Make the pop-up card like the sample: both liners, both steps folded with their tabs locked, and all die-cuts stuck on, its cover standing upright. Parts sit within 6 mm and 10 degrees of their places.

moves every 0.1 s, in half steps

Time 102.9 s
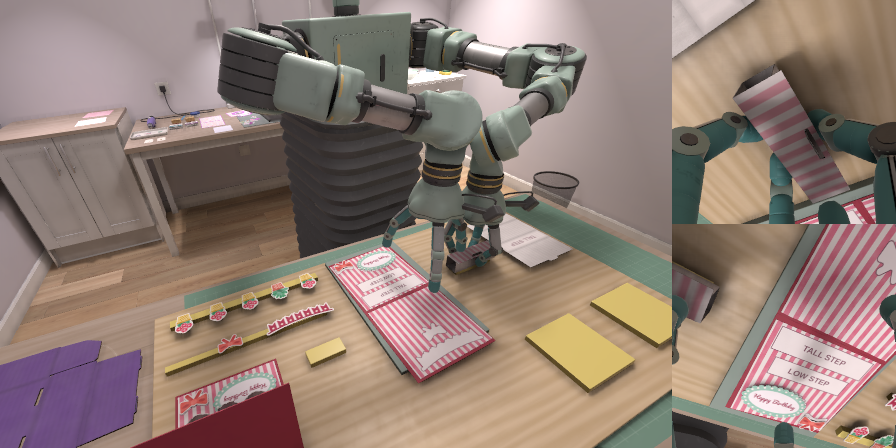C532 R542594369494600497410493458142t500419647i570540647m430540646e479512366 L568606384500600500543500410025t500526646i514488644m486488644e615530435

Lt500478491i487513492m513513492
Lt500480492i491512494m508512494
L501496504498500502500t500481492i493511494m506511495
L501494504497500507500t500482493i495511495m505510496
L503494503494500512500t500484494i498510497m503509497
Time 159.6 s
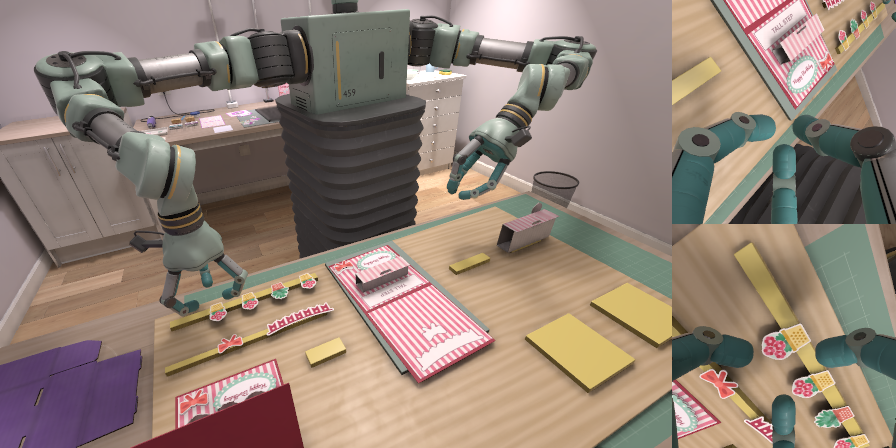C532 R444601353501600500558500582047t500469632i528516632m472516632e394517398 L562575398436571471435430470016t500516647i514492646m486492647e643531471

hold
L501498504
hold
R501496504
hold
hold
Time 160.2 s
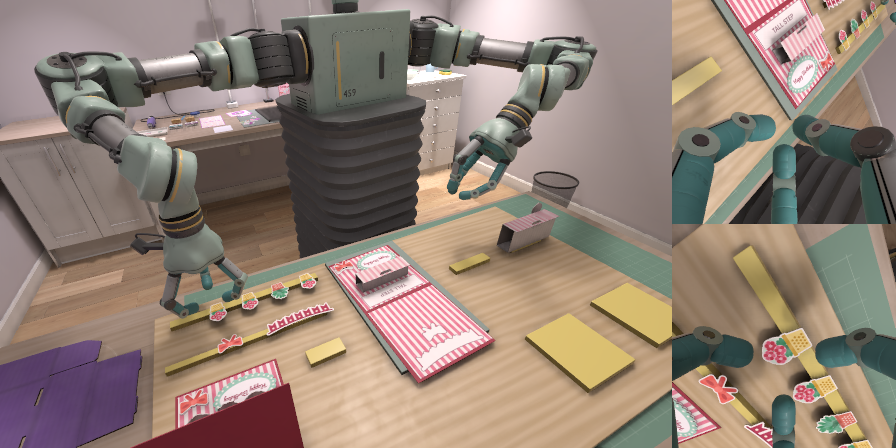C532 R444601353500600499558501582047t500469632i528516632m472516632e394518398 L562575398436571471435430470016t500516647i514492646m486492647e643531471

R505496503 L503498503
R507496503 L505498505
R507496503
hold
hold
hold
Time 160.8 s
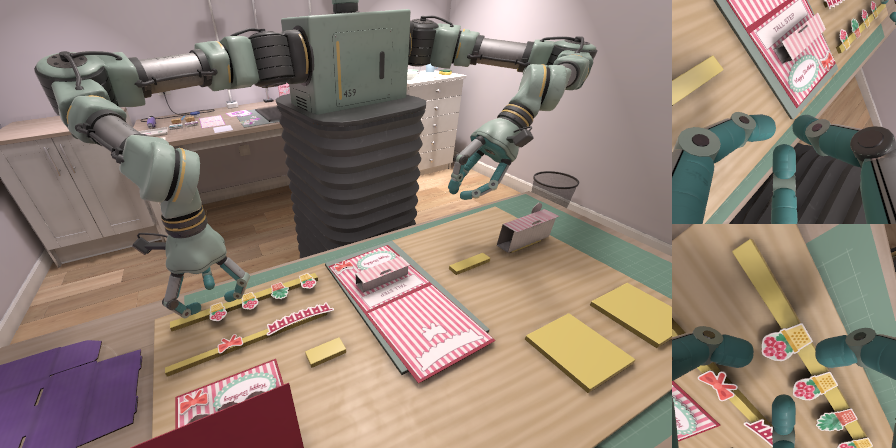C532 R445601353500600499558501582047t500469632i528516632m472516632e395517397 L562576398436571471436430470016t500516647i514492646m486492647e643531471

R501518504
R501538504502500500500
R501548504 L500498502
R500538502
R500520502
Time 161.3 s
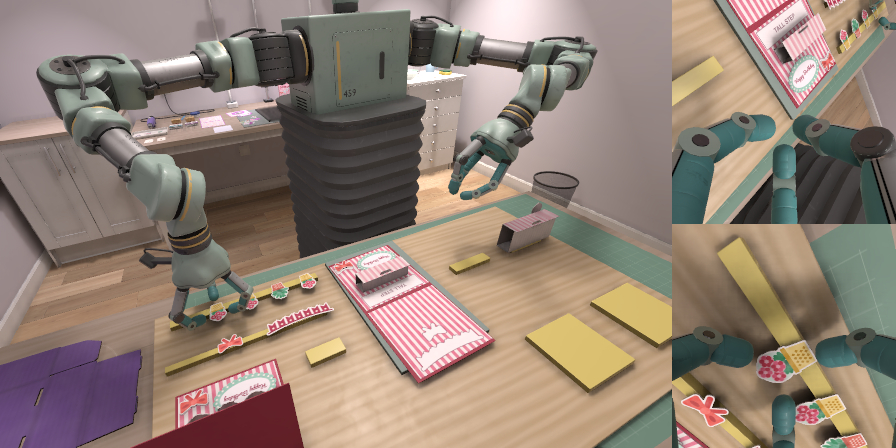C532 R445609354500600501558499582047t500469632i528516632m472516632e397519395 L562576398436571471436430470016t500516647i514492646m486492647e643531471

R500506502
hold
hold
hold
Rt500503500i496498500m504498500
Rt500511500i490494500m510494500
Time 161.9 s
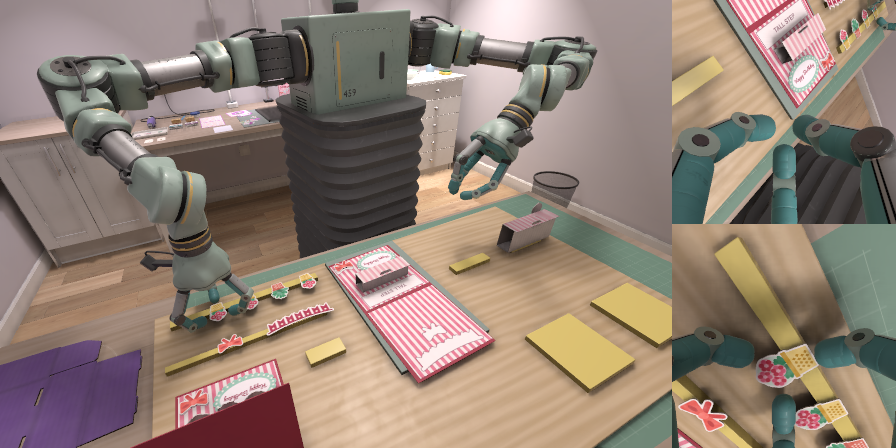C532 R445610353500600500558500582043t500470632i526515632m474515632e397519395 L562576398436571471436430470016t500516647i514492646m486492647e643531471

Ri490494500m510494500
Rt500511500i490494500m510494500
Rt500498500i499499499m506497500
Rt500499498i498499498m501500498
hold
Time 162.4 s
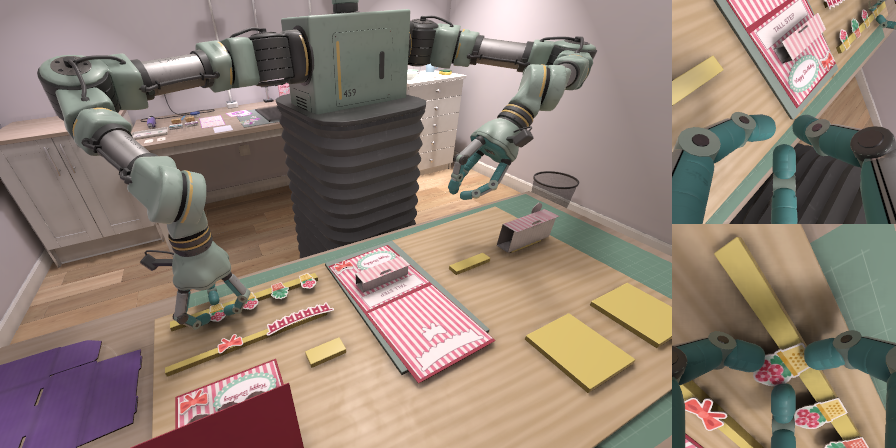C532 R445610353500600500558499582030t500477632i522512633m481510633e397519395 L562576398436571471436430470016t500516647i514492646m486492647e643531471

Rt500500499
hold
hold
R501496504
R501488504
R501476504
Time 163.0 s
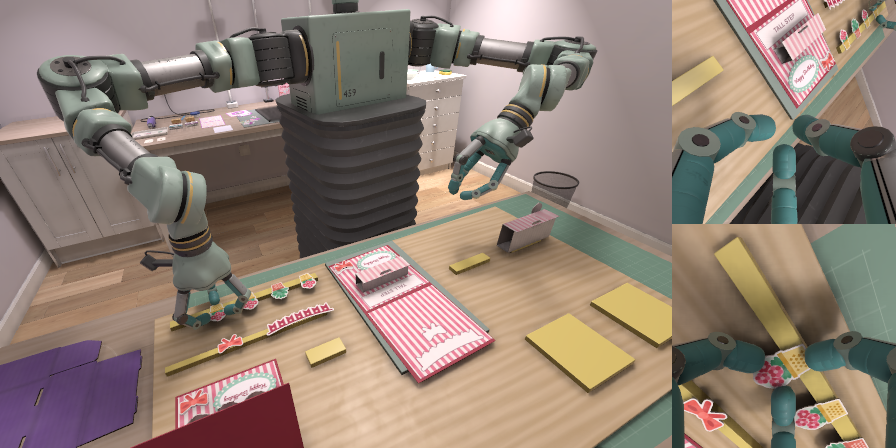C532 R445609354500600500558500582031t500477632i522512633m481511632e397519395 L562576398436571471436430470016t500516647i514492646m486492647e643531471

R507452505500498500500
R519434510499494496500
R555432526495476489500
R594442544491460479500
R626454557489446472500
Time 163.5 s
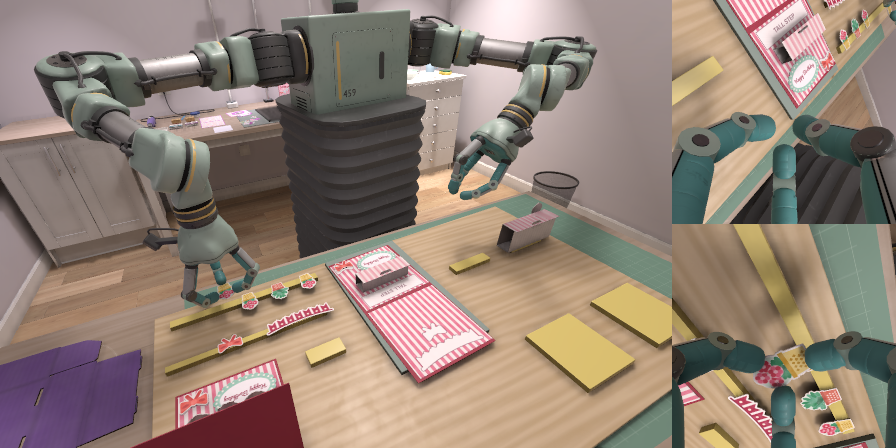C532 R453598357506600498548499588031t500477632i522512633m481511632e395517397 L562576398436571471435430470016t500516647i514492646m486492647e643531471

R637460563490444467500
R639462562490442467500
R639464562490442467500e540488460
R639466562489442468500e550486452
R641468560489444468500e559488445
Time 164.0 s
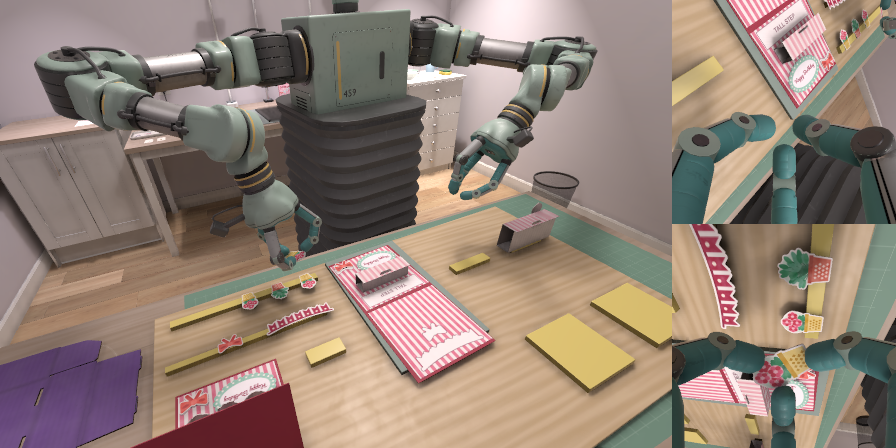C532 R485590369531595498505500600031t500477632i522512633m481511632e401515390 L562576398436571471436430470016t500516647i514492646m486492647e643531471

R643476560490444467500e573496440
R644482557490444467500e582498436
R646486557490442467500
R646486555488442466500
R646492555488442466500
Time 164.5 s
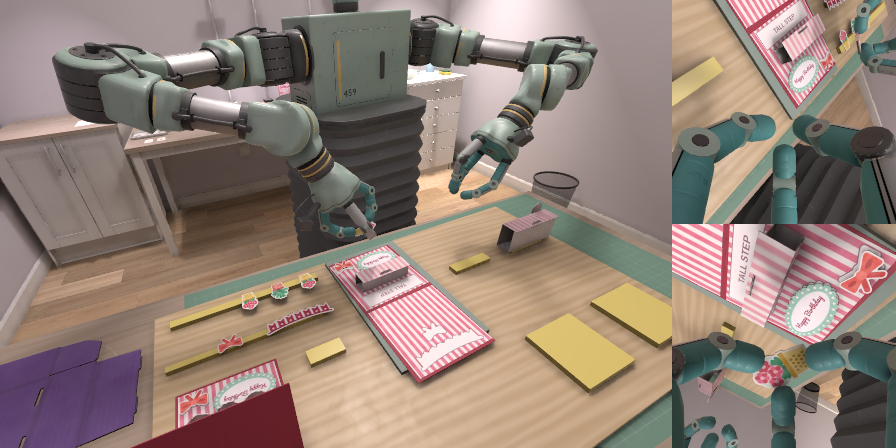C532 R517586382551585509464512592031t500477632i522512633m481511632e420515377 L562575398436571471436430470016t500516647i514492646m486492647e643531471

R645492553489444468500e617522447
R643492551490446467500e623520453
R636492549491448469500
R612492542492458475500
R583494532494468481500
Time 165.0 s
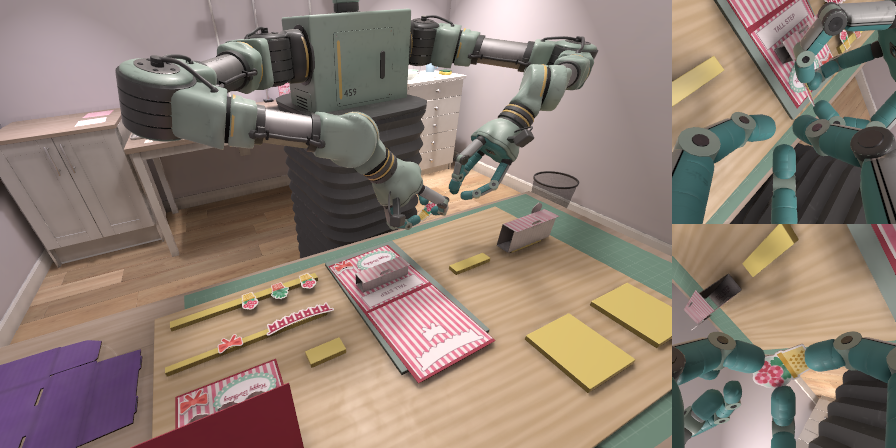C532 R548584392562574526435530569031t500477632i521512633m481511632e445520367 L563576398436571471436430470016t500516647i514492646m486492647e643531471

R546494520495482489500
hold
hold
hold
hold
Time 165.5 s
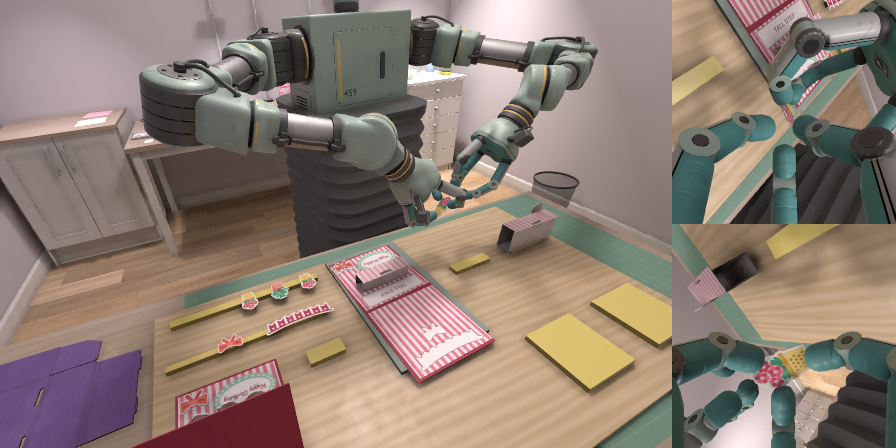C532 R554584395564571530431535563031t500477632i521512632m481511632e450521366 L562576398436571471436430470016t500516647i514492646m486492647e643531471

hold
hold
R498500502
R496500501
hold
hold
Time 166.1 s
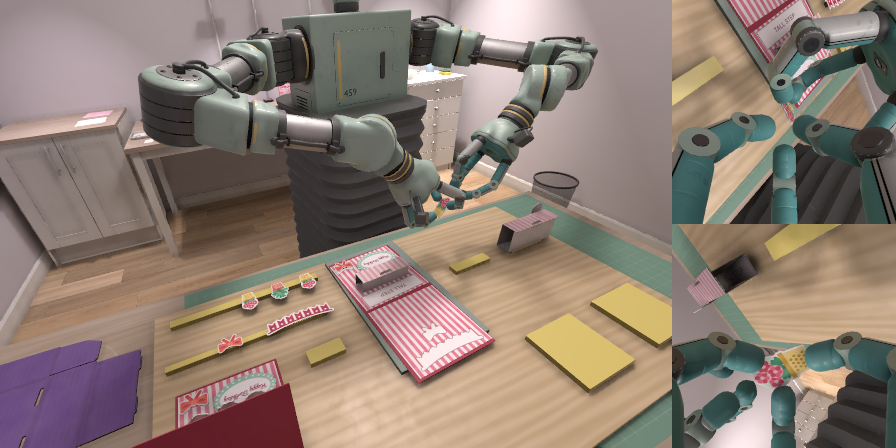C532 R554584394564571530431535564031t500477632i521512632m481511632e450522366 L562576398436571471436430470016t500516647i514492646m486492647e643531471

hold
hold
L487504499498498500500
L478512495498496500500
L472520492
L475520491498498500500
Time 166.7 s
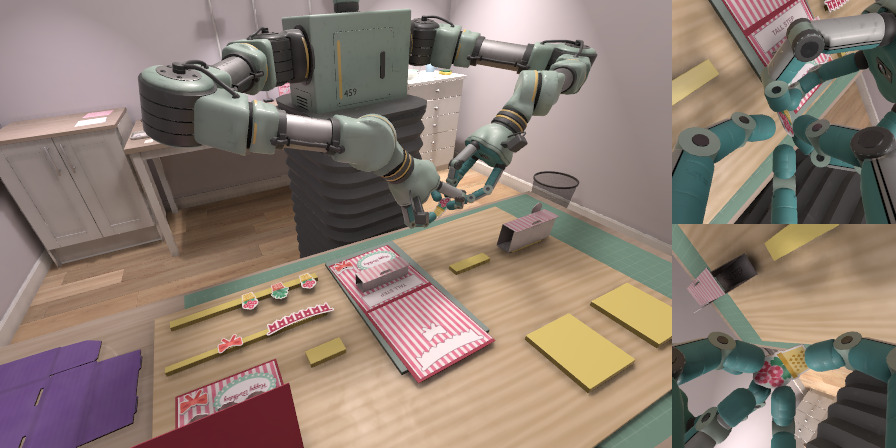C532 R554584394564571530431535564031t500477632i521512632m481511632e450522366 L559578397436571469436429470016t500516647i514492646m486492647e642532469

L478520493
L480518494
L487510497
hold
L498498500
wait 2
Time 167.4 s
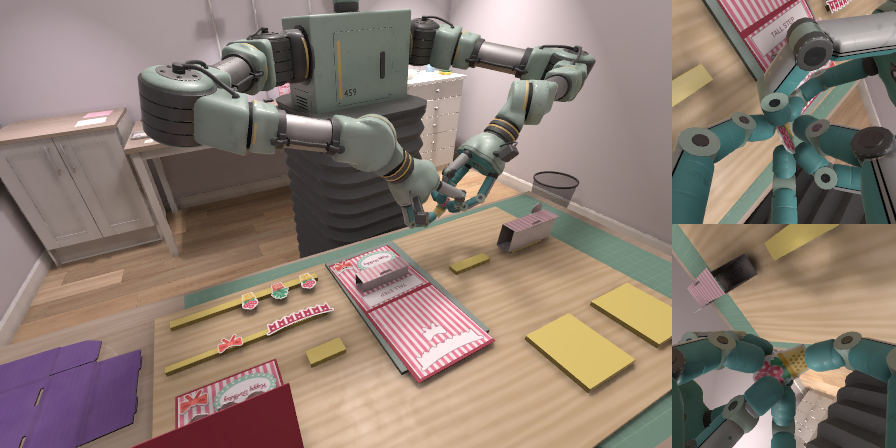C532 R554584394564571530431535564031t500477632i521512632m481511632e450522366 L556581395436570469437429470016t500516647i514492646m486492647e640535467

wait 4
Lt500495500i496502500m505503500
hold
Lt500497500i498501500m502501499
Lt500496498i495503498m506503497
Lt500495498i494504497m507504496
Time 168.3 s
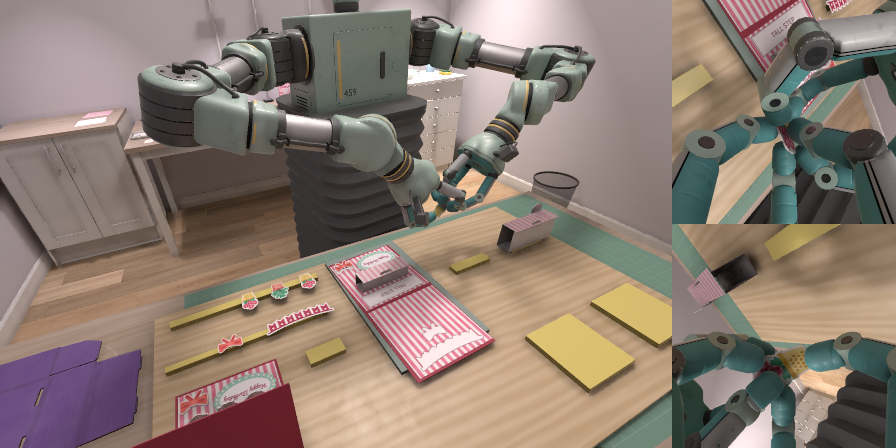C532 R554584394564571530431535564030t500476632i521512632m481511632e450522366 L556581395436570469436429470008t500511646i511494646m489494647e640535467

Lt500496498
Ri499499499 Lm504503498
Rt500501500m501499500 Lm502503499
hold
hold
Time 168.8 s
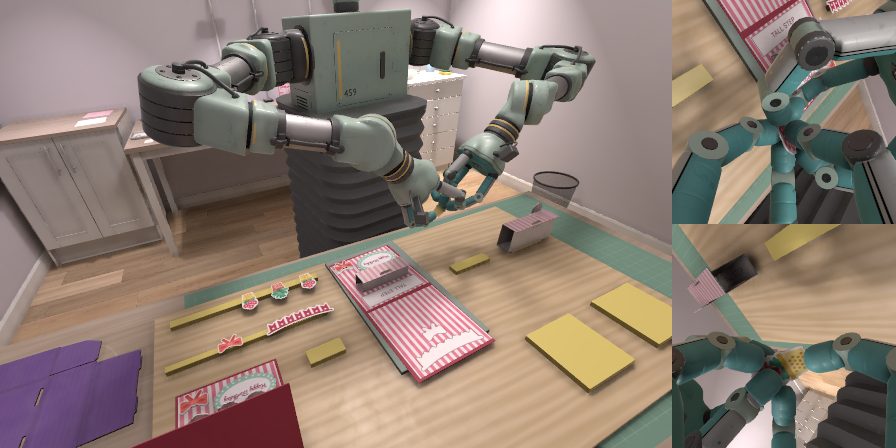C532 R554584394564571530431535564030t500476632i521512632m481511632e450521366 L556581395436570469436429470002t500509645i508495645m493495645e640535467

hold
Rt500500499i500501500m500500499
Rt500498500i501501500m498501500 Li497503498m501503499
Rt500497500i503502500m497502500
Rt500495500i504502500m496502500 Lt500497499
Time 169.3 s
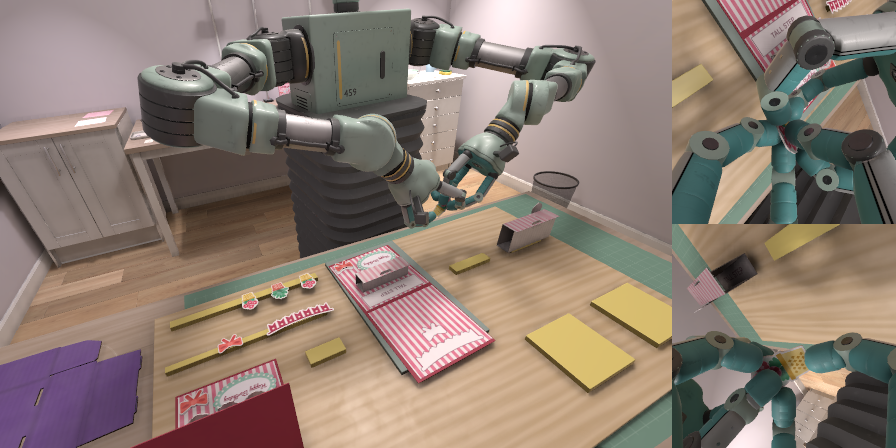C532 R554584394564571530431535564034t500474632i522513632m479512632e450522366 L556581395436570468437429470002t500510645i508495645m493496645e640535467

Rt500493501i507504502m493504501 Li498503499
Ri505503501
hold
R492490500 L498498502
R480476494m499501500 Lt500497499i499502499m500502500
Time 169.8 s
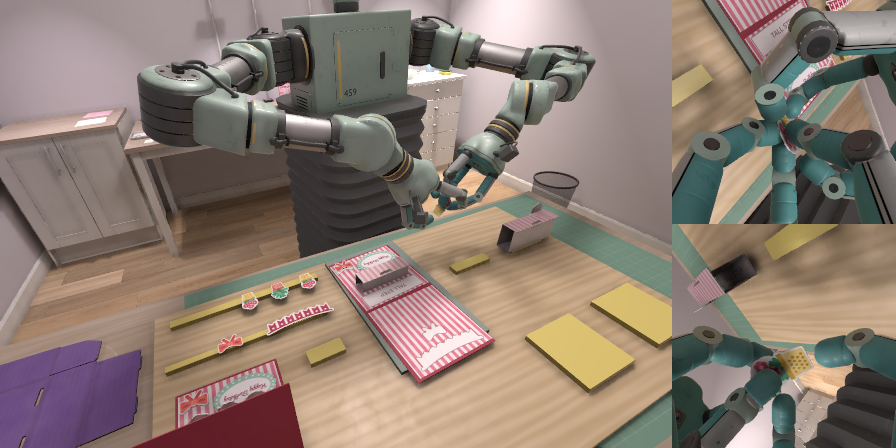C532 R553584394564571530431535564047t500468632i527516633m473515633e450521366 L556581395436570468437429470002t500510646i508496645m493496645e640535467

R469464489 Lt500498499i500502499
R464458488 Lm499501500
R471464488 Li501501500m499501500
Lt500499500i499500500m501501500
Lm502501499
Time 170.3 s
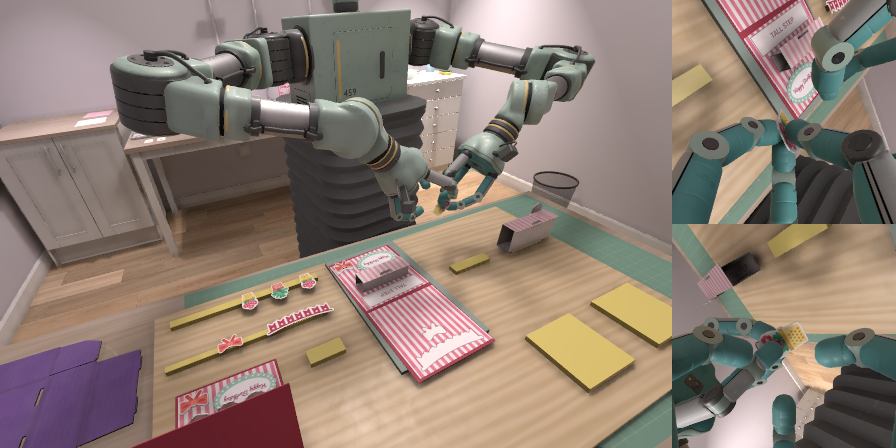C532 R547577392564571530431535563047t500468632i527516633m473516633e442518367 L556581395436570468436429470002t500510646i508495646m493495646e640535467

Lt500498499i498501499
Lt500498499i499502499m501501499
Li500501500m500501500
R505498493500502502500t500497505i508504510m492504510 L505496503497508495500t500499500m499501500
R517500476501504506500t500488513i512507514m488507514 L515496505494520485500
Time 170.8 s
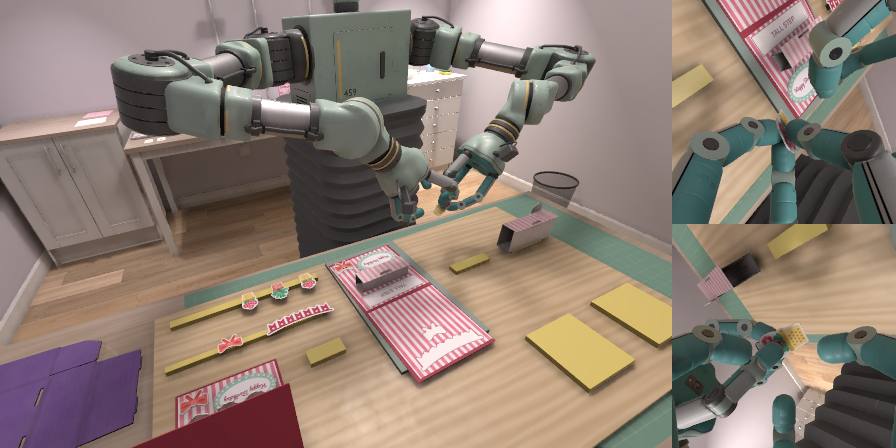C532 R548577391563571530431534564056t500466636i532518639m468518639e442518367 L557581396437571469435430472003t500510646i508495646m493495646e640535467

R537504446501508514500t500487513 L532496505489540472500
R559508417501512522500i505503505m495503505e589480486 L545496506484558458500i501500500e498470482
R577510398501514531500t500494503 L555496508480574449500t500500499e490432465
R588514390502518534500t500498500 L562494510479580443500m499500500e488418464
R601518413502520536500t500500499 L564492512478584441500
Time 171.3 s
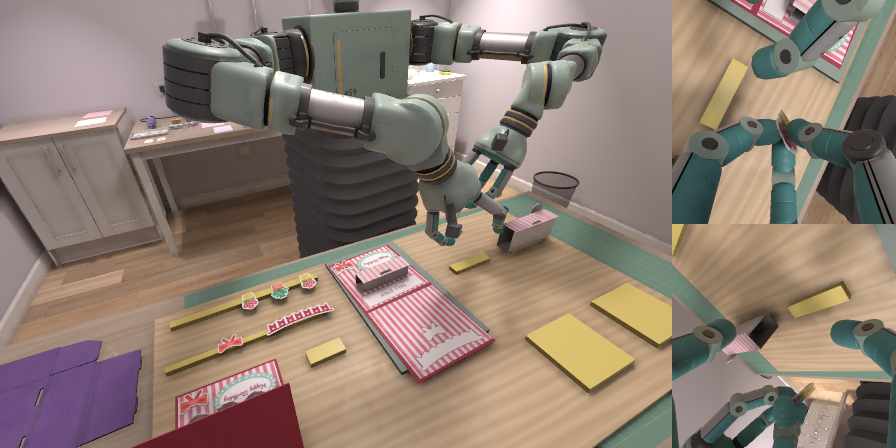C532 R562580370551582526433519571076t500453647i540523647m460523647e461514365 L568581397453587486412456518003t500511646i509495646m493495646e639523461

R616528453503522538500 L563494514478584441500t500498500i498501500m501501500
R626534502501520539500 L561494515478584441500t500496499i496503498m504502499
R626536541500518537500 L563494514478584441500m504503498
R607534556499516531500 L563496514479582443500m503502498
R581526551499512523500 L559498515479582443500t500498499i499501499m501502499
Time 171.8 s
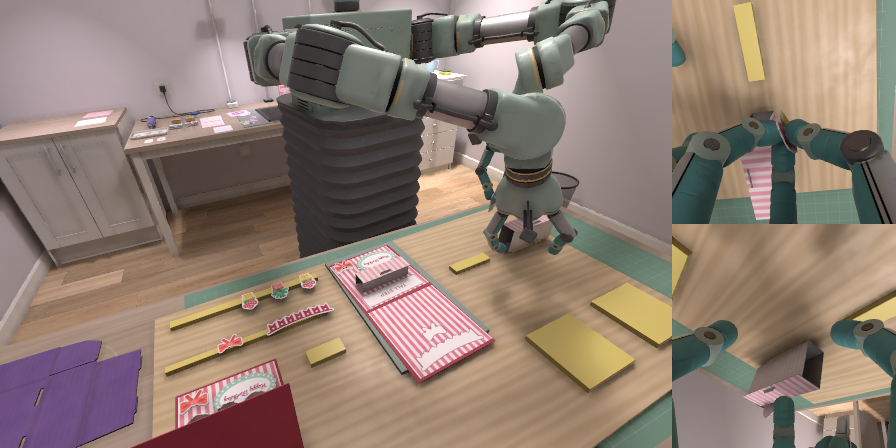C532 R588588372530593523440500580076t500454646i540523647m460523647e500513371 L584581400487599489433500574001t500509646i508495646m493496646e636506457

R551516534499508515500 L548504512483568453500i499501500m500501500
R522508517 L531514509488548466500t500499500i500501500
R504502507 L515518505494526481500
Lt500499500m500501500
Li501500500
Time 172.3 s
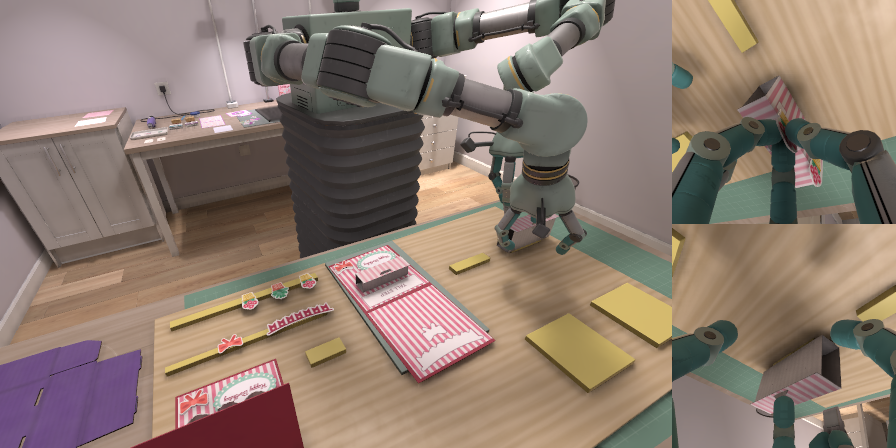C532 R592590375526594522442497582076t500454646i540523647m460523647e510514376 L590584401503598483459517589003t500510647i508495646m493495646e635501457

hold
L498498500500500500500t500499499
Lm499500500
hold
hold
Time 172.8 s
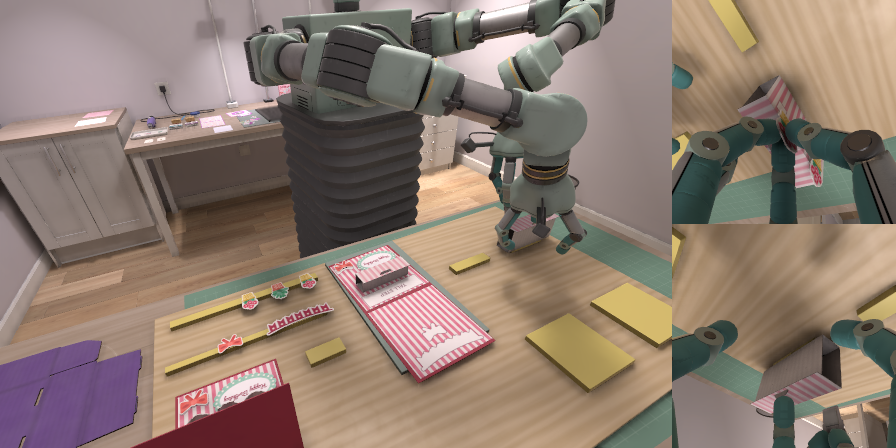C532 R593590375527594522442497582076t500454646i540523647m460523647e510514376 L590584400503598483459517590003t500510646i509495646m493495646e635501457

hold
R496496501 L494498501
hold
hold
R496498501
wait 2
R495518503500502500500 L500512500
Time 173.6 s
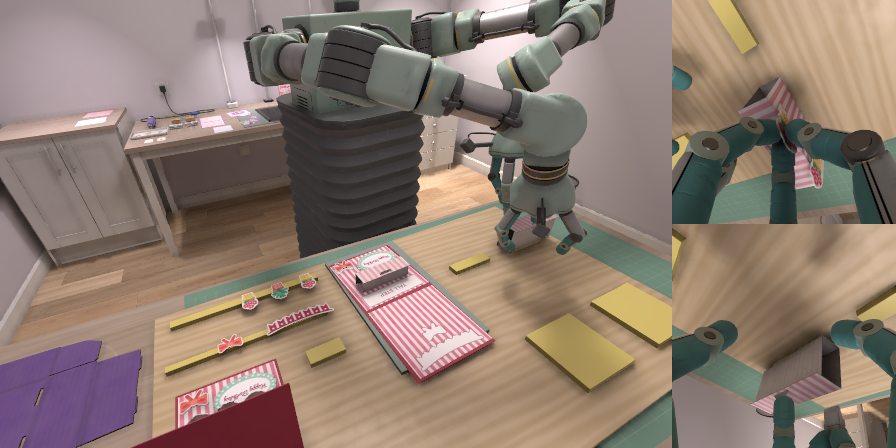C532 R592590375527594522442497582076t500454646i540523647m460523647e510514376 L590584400503598483459517590003t500510646i509495646m493495646e635501457

R494536508 L502528500500500498500
R491544512 L503540497
R489532515 L503538495
R491518512 L504524491
L506510488498500498500
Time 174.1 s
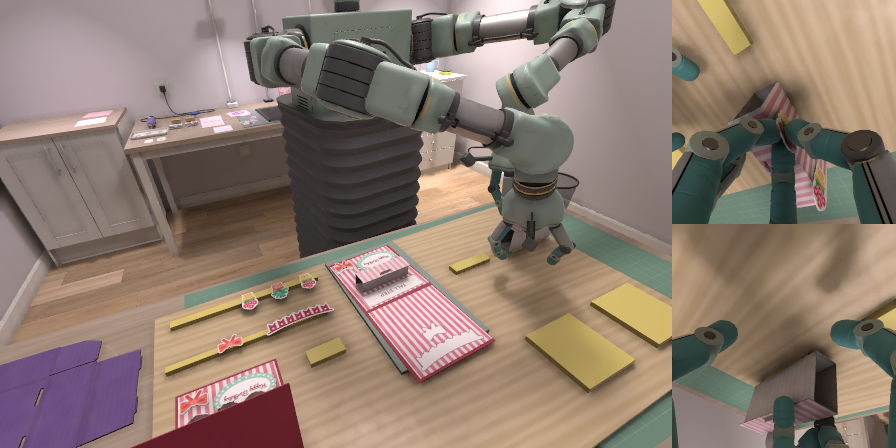C532 R591598377527594522443497582076t500454646i540523647m460523647e509518376 L591592399503598483459517590003t500510646i509495646m493495646e635506455

L504500489491500496500
L501500496486500493500
L500500498481500490500
L498500500479500490500
L500498498482500492500
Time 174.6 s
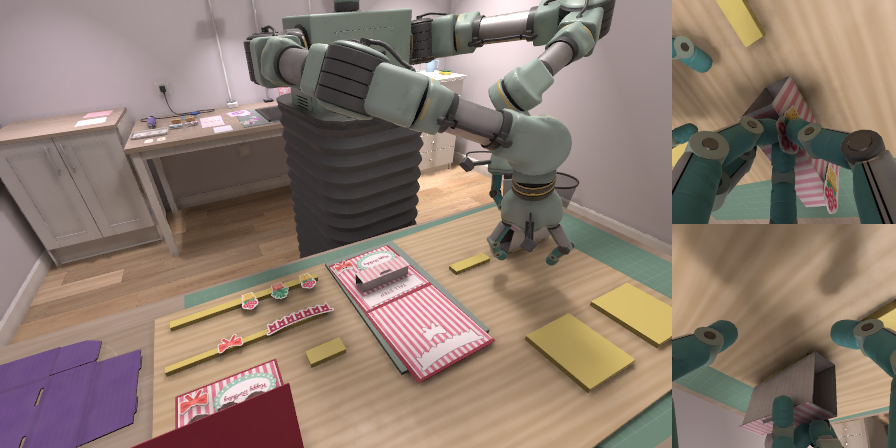C532 R591598377527594522443497582075t500454646i540523647m460522647e509519376 L592592397508596473460528587004t500510646i509495646m492495646e635506456

Rm500502500 L500498498487500495500t500499500
hold
Rm500503500 L498498498
hold
Rm500504500
R497496503500500500500
hold
R496496501m499505500 Lt500500499i501499500m498499500
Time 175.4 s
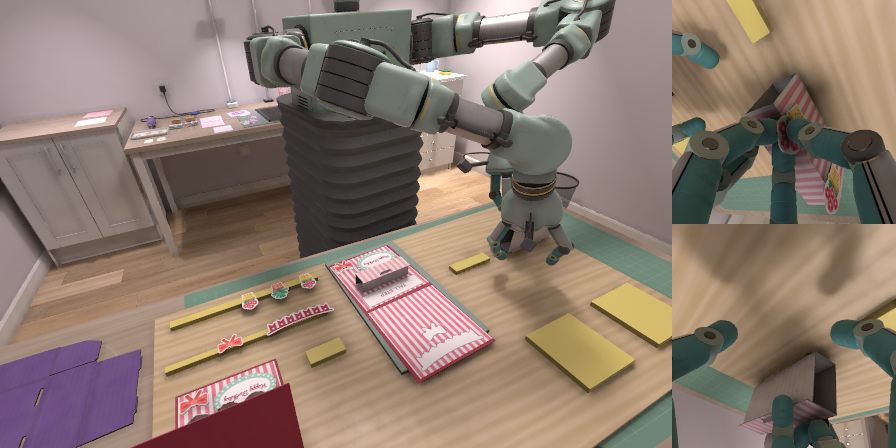C532 R591598377527594522443497582075t500454646i540523647m461521647e509519376 L592592397510594467461534585004t500511647i509495646m492495646e636507456

R498498498 Lt500504500i504498501m495498501
R499498496 Lt500506500i506497501m493496501
R501498494m499505500
R501496494 Lt500503500
R503496493m500501500 L497496503500500498500t500501500
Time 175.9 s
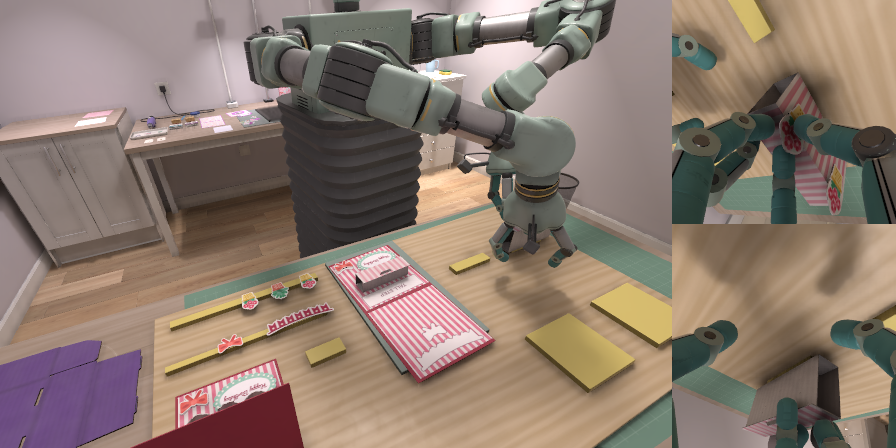C532 R592598376526594522443497582077t500454646i540523647m460527646e510519376 L592592397510594467461534585018t500517647i514492647m486491647e635507456

R501492494m500498500 L497482505
R501488496m500497500 L495464505
R497472497 L492450512
R498458500m501498500 L488444519e498458511
R496448501 L484448530
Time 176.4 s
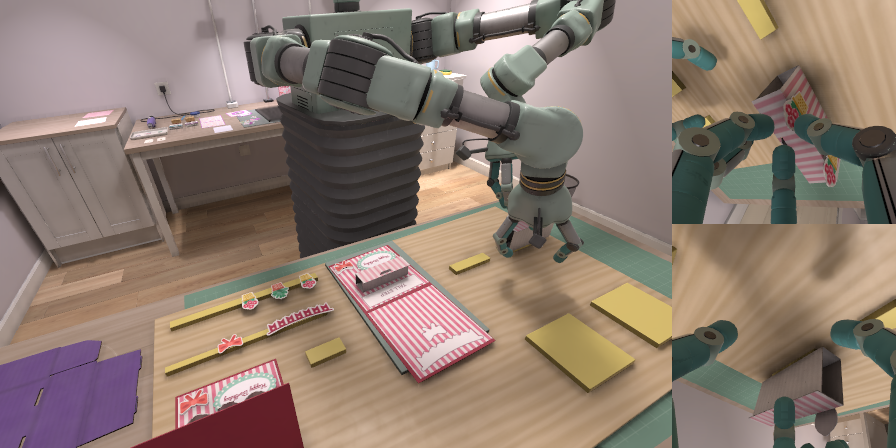C532 R592593375527594522443497582076t500454646i540523647m460524647e510517376 L591584399511594467461535585018t500517647i515491647m485491647e636502458

R498450500 L481456535
R496464501 L486472528
hold
R496494501 L497496505
hold
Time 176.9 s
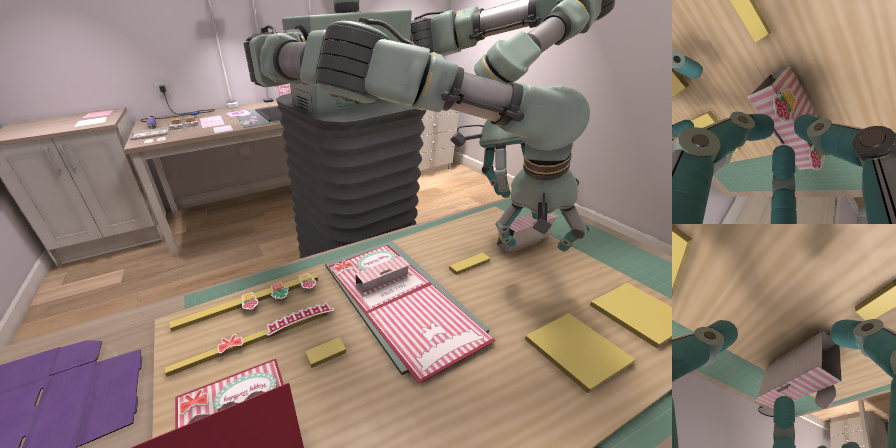C532 R592588375527594522443497582076t500454646i540523647m460523647e510513376 L589580403511594467461535585018t500517647i515491647m485491647e636497460

hold
R476494493500506502500t500504497i496498497m504498497 Lt500499500i499501500m501501500
R451490483499512504500t500509492i490494488m510494488 L492496500500498502500
R416484464499522506500t500512489i489494487m511493487 L473496492504490509500t500499500
R391482453500530508500t500510493i498499500m502499500 L446494480506478519500
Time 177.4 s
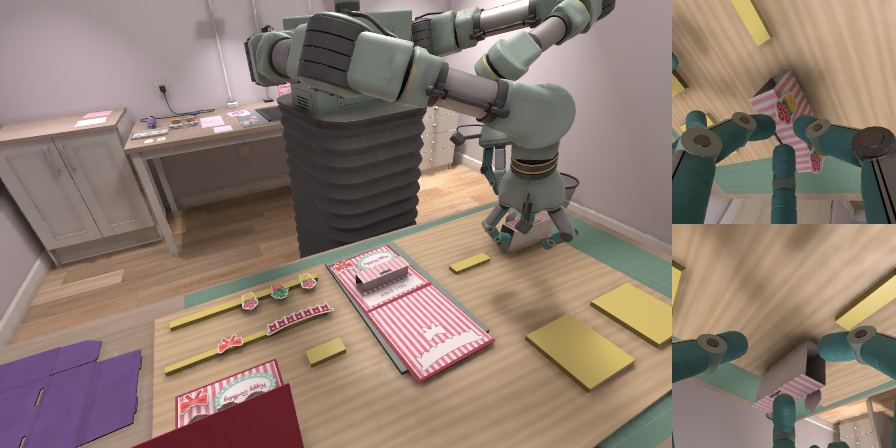C532 R583587371526595519450496587051t500466637i529517636m471517635e504510373 L587580402509594468457532584016t500516647i514492647m486492647e635497459

R371482445500534510500t500507497i493496499m507496499 L412492465513462532500
R361486448498536511500t500498500i498499496m502499496 L385492453516448544500
R355490457499538513500t500498498i499499494m501499494 L364490445520438551500
R353498466499538513500t500500497i502501500m498501500 L358490444521436555500
R353502474499538513500t500507496i493496496m507496496 L356490445521434557500
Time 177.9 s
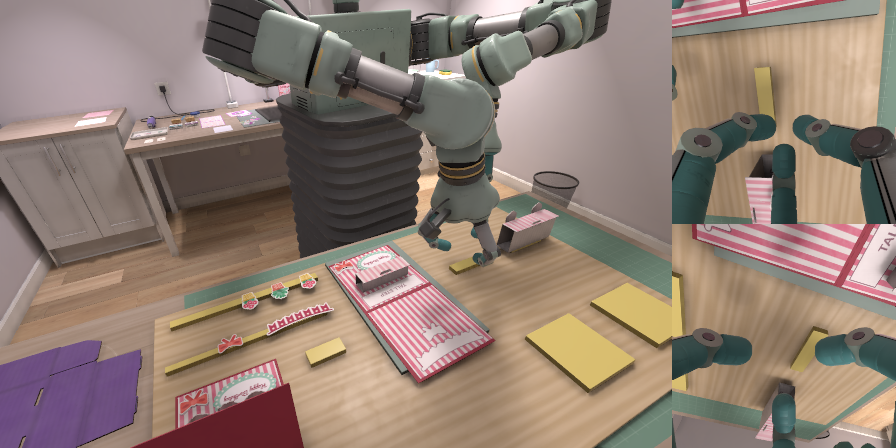C532 R552585360522597512477494597048t500468634i528516635m472516635e477502366 L560578392486597481420500560016t500516647i514492647m486492647e626506445

R352506481499536513500t500500499i500500499m500500499 L358492444521434557500
R351508485499538513500t500500501i498499499m502499499e390480503 L358492444521434557500
R351508485499538513500t500497500i504502500m496502500e389486509 L358492444521434557500
R353508484499538513500e382506513 L358492446521434557500
R353508484501536512500e379526517 L358492446521434557500
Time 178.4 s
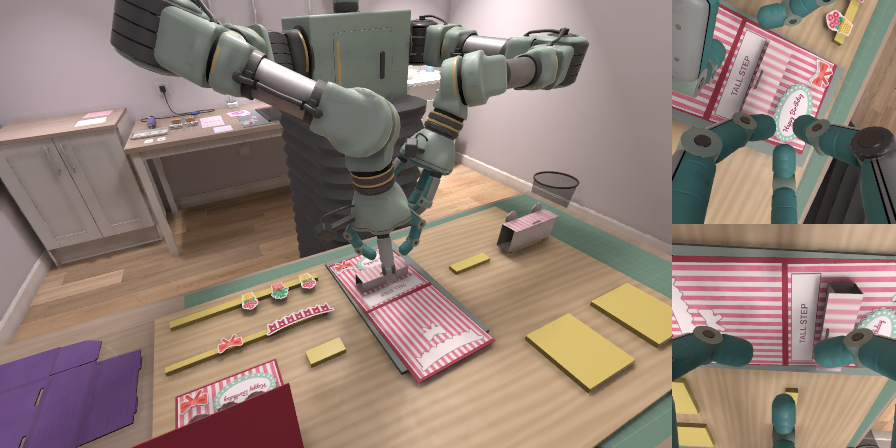C532 R519587356516599505507494600047t500468633i527516632m473515632e450499368 L527577380455588483411456512016t500516647i514492647m486492647e612524432

R354510488501536512500m499501500e378534524 L361492448519434555500
R353512493499536513500e380532533 L368494452518438551500
R352514501499538513500e382532541 L393494463514448544500
R354518509499538513500e384538549 L420494473511462532500
R356520517499538513500e388540556 L456494486504478519500
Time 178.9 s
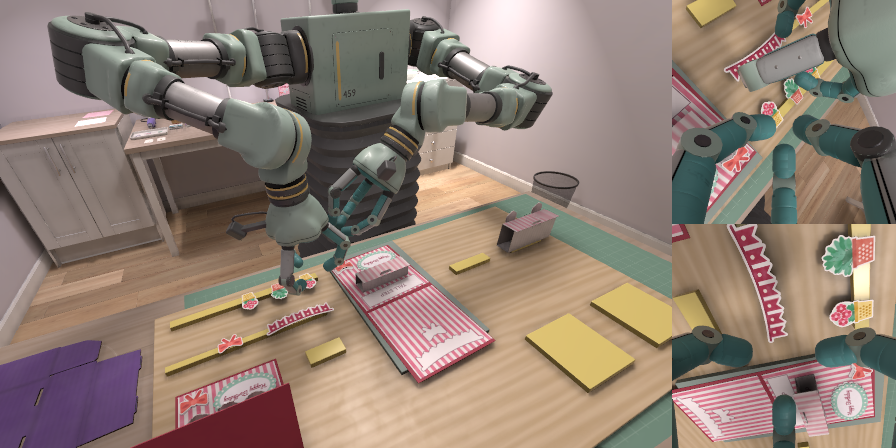C532 R486591355509600501535495593048t500468632i528516632m473516632e422506376 L502575370437572472433431472016t500516647i514492647m486492647e597541427

R357524522499536515500e397542561 L483496496502490510500
R362524523499536515500e401544568 L498498500
R372524523499534513500
R409534517500524508500
R449540510499512504500
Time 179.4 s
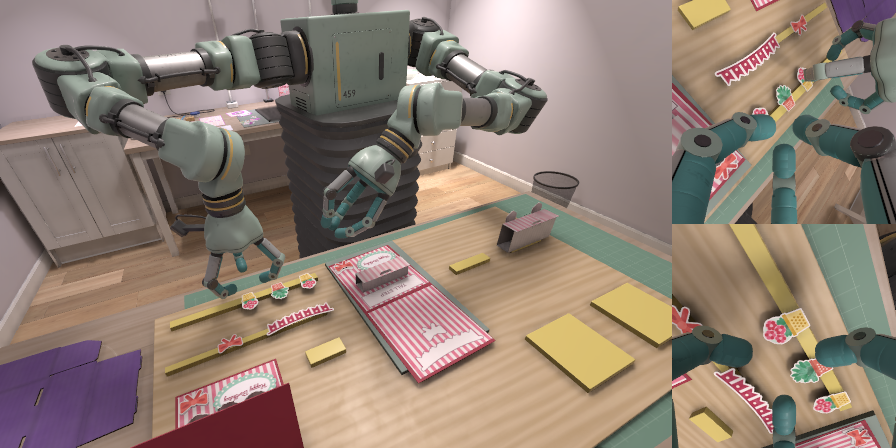C532 R459598359501600500557499582048t500468632i528516632m473516632e401515391 L500575369436571470436429470016t500516647i514492647m486492647e595544427

R482532504
hold
hold
hold
hold
